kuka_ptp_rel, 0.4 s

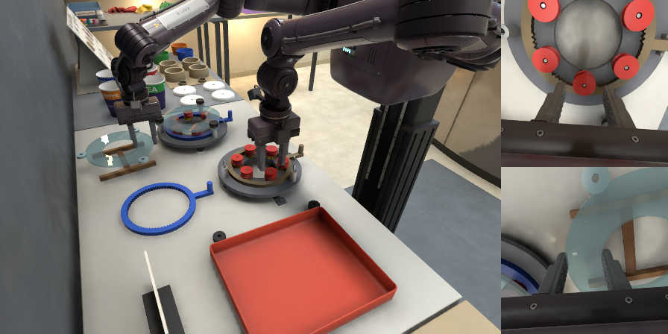R joints 98 12 -132 42 -67 34 37, 658 -225 53, 0 0 -100, 100 -4 0, 41. L joints 108 23 -112 113 -70 10 89, 403 56 84, 0 0 -100, -100 0 0, 46. Torso joints 718. Base. Camera 719 587 519, -35 -73 -59, -90 43 1

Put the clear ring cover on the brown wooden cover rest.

R: PTP_REL {A1 -1.83, A2 -0.90, A3 -0.59, A4 -2.07, A5 0.91, A6 0.46, A7 -0.21}
R: GRIP(25.7)
L: PTP_REL {A1 -1.39, A2 -0.32, A3 -0.86, A4 -0.58, A5 0.82, A6 -1.48, A7 -0.34}
